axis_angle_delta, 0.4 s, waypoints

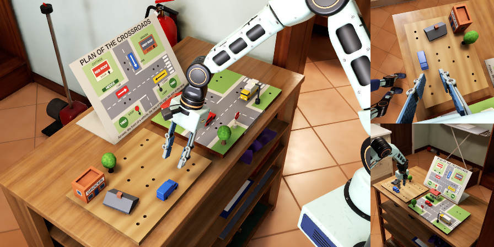R 470 300 107, 1 30 -95, 90 41 14, 43. Camera -303 675 985, 66 -35 -66, -48 -88 -2

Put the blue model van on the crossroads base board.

position: -3.9 4.7 -2.1; rotation: 0.24 0.96 0.16 9.7
